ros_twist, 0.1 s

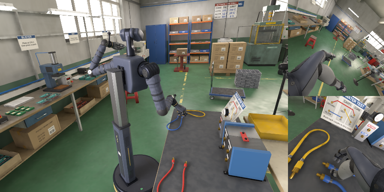R 487 -163 44, 19 8 -98, 48 -87 2, 29, tips 15 25 124, 23 69 125, 6 68 125, -10 40 66, -21 39 59. L 228 433 712, 87 -40 -31, -40 -91 4, 96, tips 15 12 123, 21 -106 124, 4 -106 125, -13 -107 122, -28 -104 102. Base. Camera -612 -1141 867, 51 77 -38, 82 -57 -6

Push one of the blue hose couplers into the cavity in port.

right_twist: {linear: {x: 0.023, y: 0.005, z: -0.082}, angular: {x: 0.00, y: 0.00, z: 0.00}}
right_gripper: {position: 0.029}
right_thumb: {thumb_x: 0.000, thumb_y: 0.000, thumb_z: 0.000}
right_index: {index_x: 0.000, index_y: 0.000, index_z: 0.000}
right_middle: {middle_x: 0.000, middle_y: 0.000, middle_z: 0.000}
right_ring: {ring_x: 0.000, ring_y: 0.000, ring_z: 0.000}
right_little: {little_x: 0.000, little_y: 0.000, little_z: 0.000}
left_twist: {linear: {x: 0.000, y: 0.000, z: 0.000}, angular: {x: 0.00, y: 0.00, z: 0.00}}
left_gripper: {position: 0.096}
left_thumb: {thumb_x: 0.000, thumb_y: 0.000, thumb_z: 0.000}
left_index: {index_x: 0.000, index_y: 0.000, index_z: 0.000}
left_middle: {middle_x: 0.000, middle_y: 0.000, middle_z: 0.000}
left_ring: {ring_x: 0.000, ring_y: 0.000, ring_z: 0.000}
left_little: {little_x: 0.000, little_y: 0.000, little_z: 0.000}
cmd_vel: {linear: {x: 0.000, y: 0.000}, angular: {z: 0.00}}
